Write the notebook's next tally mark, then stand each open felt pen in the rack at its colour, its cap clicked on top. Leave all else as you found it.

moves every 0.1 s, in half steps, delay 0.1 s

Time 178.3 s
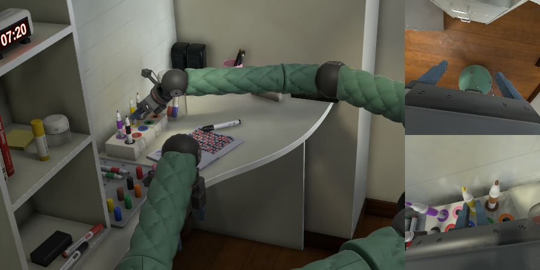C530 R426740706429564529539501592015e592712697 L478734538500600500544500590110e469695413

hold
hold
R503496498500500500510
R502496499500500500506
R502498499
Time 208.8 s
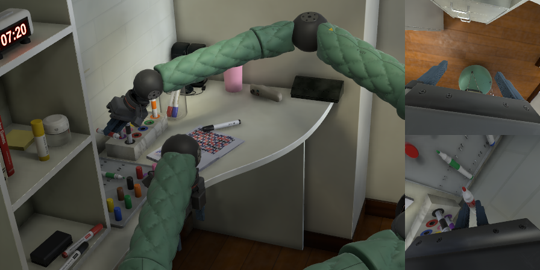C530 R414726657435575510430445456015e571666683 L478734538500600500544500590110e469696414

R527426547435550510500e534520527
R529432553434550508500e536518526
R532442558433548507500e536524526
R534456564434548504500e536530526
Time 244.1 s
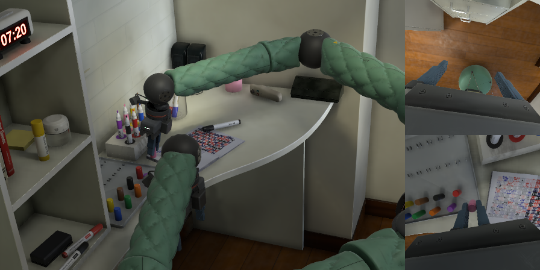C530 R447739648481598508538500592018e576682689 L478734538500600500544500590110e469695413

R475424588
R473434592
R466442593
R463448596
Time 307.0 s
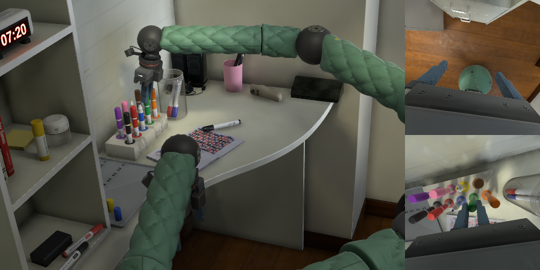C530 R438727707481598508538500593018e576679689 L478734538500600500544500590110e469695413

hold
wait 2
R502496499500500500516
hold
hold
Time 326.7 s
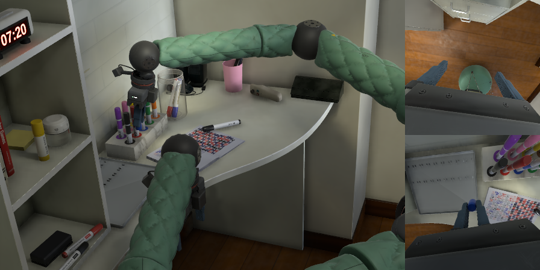C530 R439718655480598505525500597018e572673685 L478734538500600500544500590110e469695413

R508478613501510502500e507508507
R502482612501510502500e498510501
R494486611501510502500e485508493
R484496598500510500500e470510482
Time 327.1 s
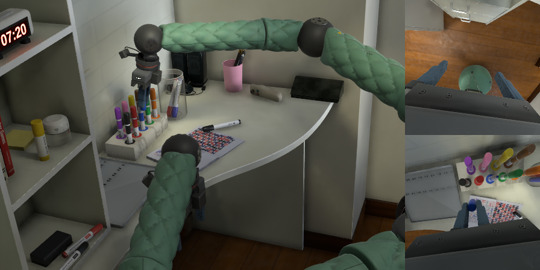C530 R440714678480598506532500595018e577673688 L478734538500600500544500590110e469695413

R478506578500508500500
R479512552
R486514528503502500500
R494508509
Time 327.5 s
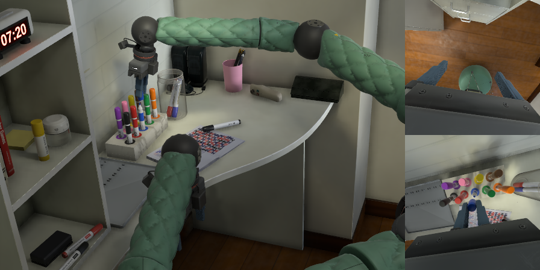C530 R436716695481598507537501593018e573674686 L478734538500600500544500590110e469695413

hold
hold
hold
R502498499
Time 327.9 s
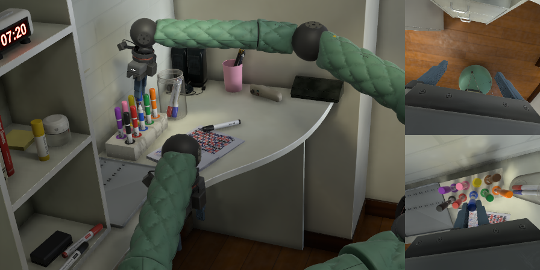C530 R435717696481598508537500593018e573675686 L478734538500600500544500590110e469695413

hold
hold
R502498499
hold
R502498499
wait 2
R502502499e486502491 Le499496506
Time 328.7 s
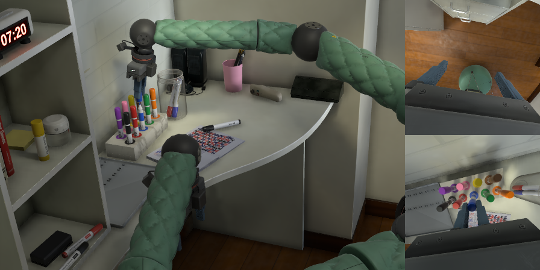C530 R435717696481598508537500593018e572675686 L478734538500600500544500590110e469695413

R502510499
R503520500
R503530500
R503532500
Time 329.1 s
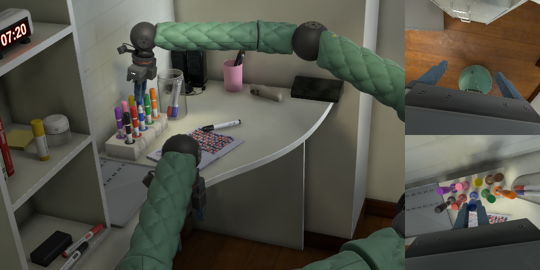C530 R435721696481598508537500593018e572675686 L478734538500600500544500590110e469694413

R502532499
R503528500
R500524500
R500526500
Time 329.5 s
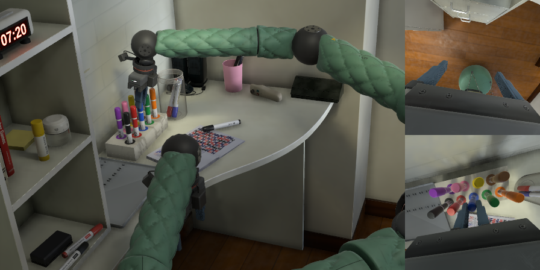C530 R434726696480598508537500593018e573678687 L478734538500600500544500590110e469694413

R500530500
R500528500
R501518502
R503508500
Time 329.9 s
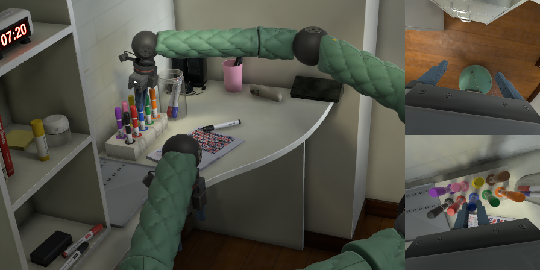C530 R434727696480598508537500593018e572679687 L478734537500600500544500590110e469694413

R503498500
R504496499
hold
hold
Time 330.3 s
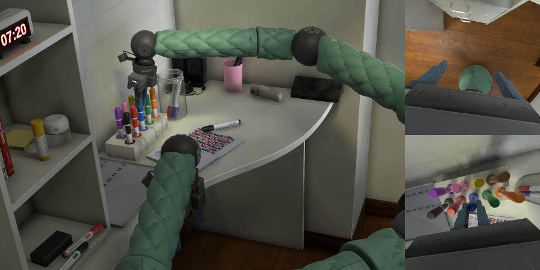C530 R434727696481598508537500593018e572679687 L478734538500600500544500590110e469694413

hold
hold
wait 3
R503494500
hold
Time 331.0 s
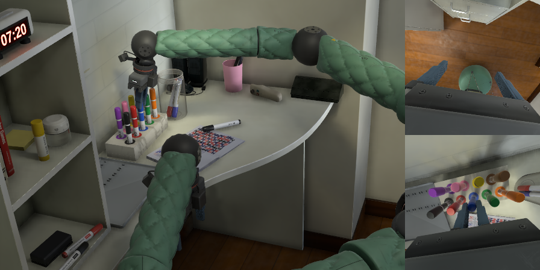C530 R435726696481598508537500593018e573679687 L478734538500600500544500590110e469694413

hold
hold
R502498499498500501516
hold
hold
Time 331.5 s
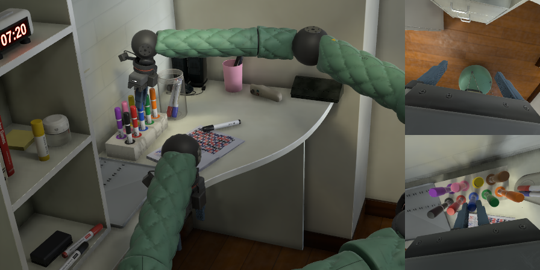C530 R435726696480598507537501593020e573679687 L478734538500600500544500590110e469694413

hold
R503492498e482500489
R503482498
R506466498
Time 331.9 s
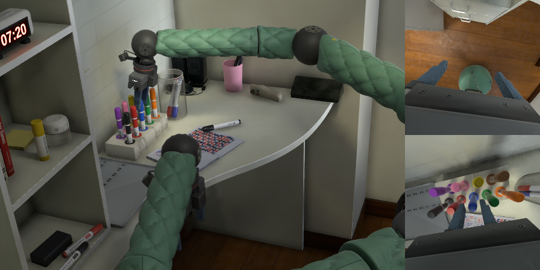C530 R435726696480598507537501593034e573678687 L478734538500600500544500590110e469694413

R510450497
R520436493
R534432485e511472502
R554442478e529474513
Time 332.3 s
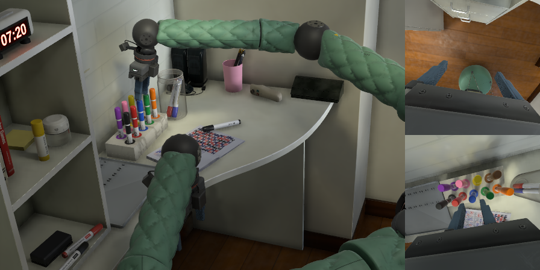C530 R437716695480598507537501593034e574675687 L478734538500600500544500590110e469694413

R570454474e545488524
R579470470e551500530
R583478467e556500529
R570486471
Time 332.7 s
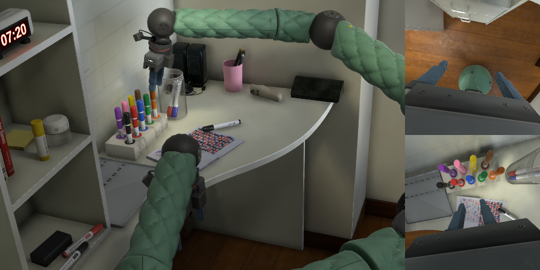C530 R451708690480598508537500593034e586670693 L478734538500600500544500590110e469694413

R554490478
R529492486
hold
hold
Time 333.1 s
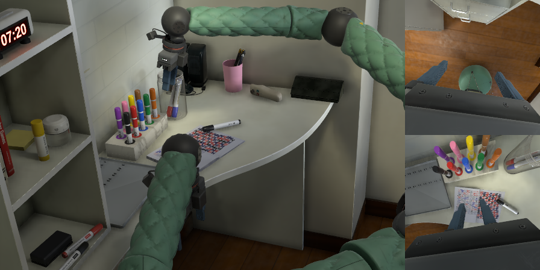C530 R460706686480598507537501593034e596669698 L478734538500600500544500590110e469694413

R502498499
hold
hold
hold
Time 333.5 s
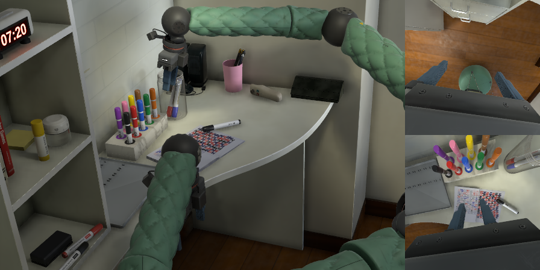C530 R460706686480598507537501593034e596669698 L478734538500600500544500590110e469694413

hold
hold
hold
hold
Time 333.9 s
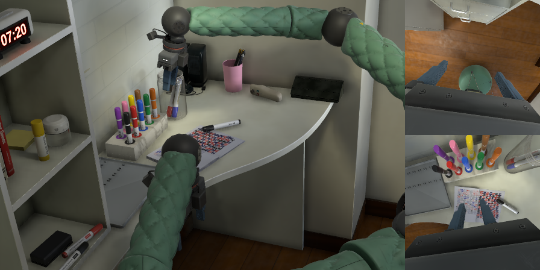C530 R460706686480598507537501593034e596669698 L478734538500600500544500590110e469694413

done
